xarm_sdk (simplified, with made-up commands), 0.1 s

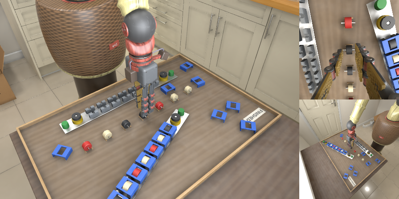R 562 -225 61, -1 0 -100, 97 -22 -1, 29. Base. Camera 940 -641 599, -48 57 -67, 78 63 -2
arm.set_servo_cartesian([562.2, -225.0, 60.8, -179.6, 0.0, 77.0])
arm.set_gripper_position(188)
base.move(0.0, 0.0, 0.0)

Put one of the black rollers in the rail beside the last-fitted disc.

arm.set_servo_cartesian([562.4, -225.4, 55.0, -179.6, 0.0, 77.0])
arm.set_gripper_position(1)
base.move(0.1, 0.0, 0.0)
